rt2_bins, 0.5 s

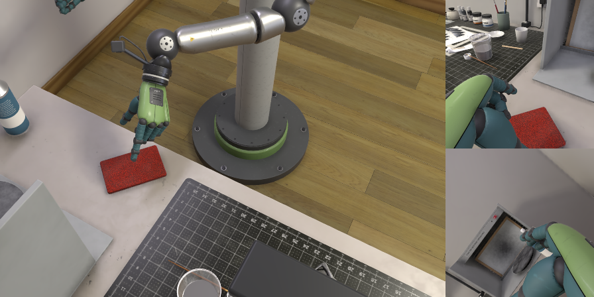R 494 -256 966, 69 72 7, 72 -69 6, 96, tips 15 -12 123, 21 106 124, 4 106 125, -13 107 122, -28 104 102. L 718 40 848, 52 -30 -80, -61 -78 -10, 72, tips 15 12 123, 15 -106 124, 6 -43 74, -10 -40 66, -22 -39 60. Camera 1100 524 1650, -48 -30 -82, -53 85 0

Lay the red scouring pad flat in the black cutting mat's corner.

0 128 128 128 128 128 128 0 128 128 128 128 128 128 128 128 128 128 128 128 128 128 128 137 131 84 133 140 130 65 128 128 128 128 128 128 128 128 128 128 128 128 128 128 128
